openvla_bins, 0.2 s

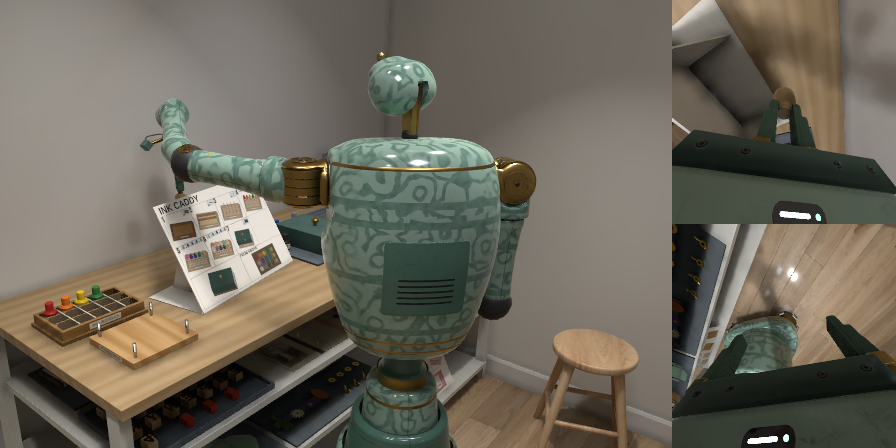R 339 301 1866, -2 95 32, 99 -2 11, 110. L -459 -112 1787, 1 94 34, -35 -31 88, 17. Base. Camera 1573, 2 -95 -32

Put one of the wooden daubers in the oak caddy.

128 128 128 128 128 128 255 128 128 128 128 128 128 1 107 150 128
